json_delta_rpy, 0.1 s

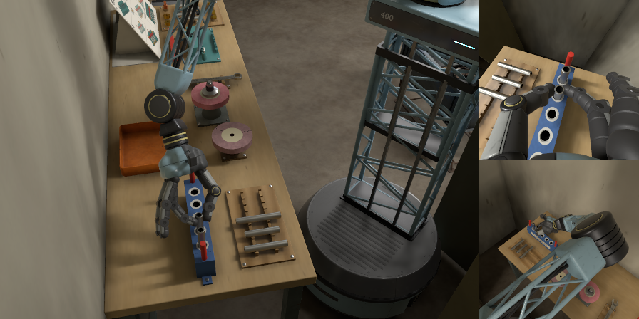R 798 -137 976, 29 65 -71, 93 -37 4, 11, tips 0 -18 175, 30 95 176, 0 15 178, -30 95 176. Camera 1247 427 1884, -51 -48 -71, -68 73 -1

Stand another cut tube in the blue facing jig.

{"arm": {"position": {"x": 0.0, "y": 0.0, "z": -1.2}, "grip": 0.00}}
